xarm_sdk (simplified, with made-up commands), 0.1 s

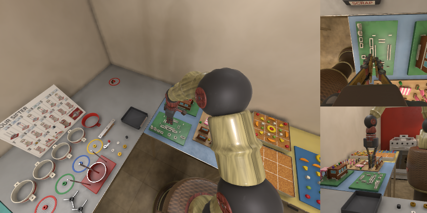R 511 233 128, 0 -1 -100, 97 -24 0, 6. Base. Camera 49 210 935, 57 12 -81, 21 -98 0
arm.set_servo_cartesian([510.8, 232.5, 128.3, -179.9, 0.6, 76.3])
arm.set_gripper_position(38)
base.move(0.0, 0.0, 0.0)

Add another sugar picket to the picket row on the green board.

arm.set_servo_cartesian([486.3, 280.6, 112.6, -179.6, 0.2, 76.4])
arm.set_gripper_position(45)
base.move(0.1, 0.0, 0.0)
